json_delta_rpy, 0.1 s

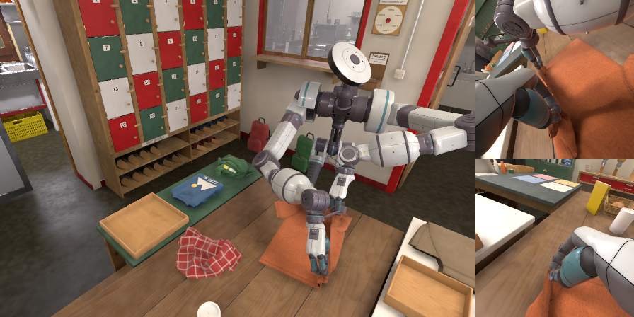R 947 65 61, 5 37 -93, 99 -14 -1, 0, tips 22 54 153, 29 72 153, 6 64 154. L 642 70 100, 1 13 -99, -99 12 0, 0, tips 22 -55 153, 29 -67 153, 6 -64 155. Base. Camera 1667 4 902, -80 -32 -51, -38 92 2

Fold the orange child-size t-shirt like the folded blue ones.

{"right": {"position": {"x": -0.6, "y": -4.2, "z": -4.4}, "rotation": {"roll": 0.8, "pitch": -0.4, "yaw": 0.0}}, "left": {"position": {"x": -1.6, "y": -7.5, "z": -9.6}, "rotation": {"roll": 0.6, "pitch": -0.3, "yaw": 0.2}}}
